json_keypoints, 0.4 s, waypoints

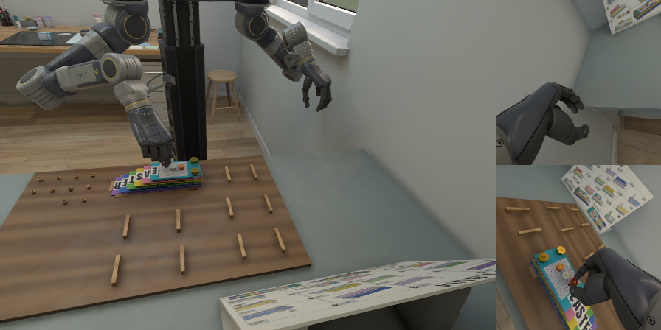R 439 -224 890, 0 0 -100, 97 25 0, 4, tips 15 33 124, 16 60 126, 6 44 67, -10 41 60, -22 40 54. L 391 308 945, 10 3 -99, -94 -34 -11, 30, tips 15 -24 125, 24 -69 125, 6 -69 126, -10 -40 66, -21 -39 60. Base. Camera 1000 -305 1311, -67 41 -62, 47 88 8
{"right": {"points": [438.8, -223.6, 1009.6, 427.1, -226.8, 889.6, 450.0, -220.8, 889.6], "thumb": [15.1, 33.3, 124.3], "index": [15.5, 60.1, 126.0], "middle": [6.4, 43.9, 67.0], "ring": [-10.0, 41.3, 60.0], "little": [-21.6, 40.4, 54.2]}, "left": {"points": [378.3, 304.4, 1063.9, 367.3, 299.5, 941.9, 414.2, 316.5, 947.3], "thumb": [15.3, -23.9, 124.6], "index": [23.6, -69.3, 125.3], "middle": [6.0, -68.8, 125.7], "ring": [-9.7, -40.2, 66.1], "little": [-21.5, -39.3, 59.7]}, "base": [0.0, 0.0, 0.000]}

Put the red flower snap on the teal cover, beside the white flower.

{"right": {"points": [438.7, -225.5, 998.1, 428.8, -228.3, 878.1, 448.1, -223.2, 878.1], "thumb": [15.1, 38.7, 123.4], "index": [16.4, 54.1, 124.2], "middle": [6.3, 43.9, 67.1], "ring": [-10.1, 41.3, 60.1], "little": [-20.7, 40.3, 53.8]}, "left": {"points": [378.4, 304.3, 1063.8, 367.5, 299.5, 941.8, 414.3, 316.4, 947.3], "thumb": [15.1, -24.1, 124.5], "index": [23.6, -69.0, 125.0], "middle": [5.9, -68.5, 125.7], "ring": [-9.7, -40.3, 65.6], "little": [-21.3, -39.0, 59.6]}}
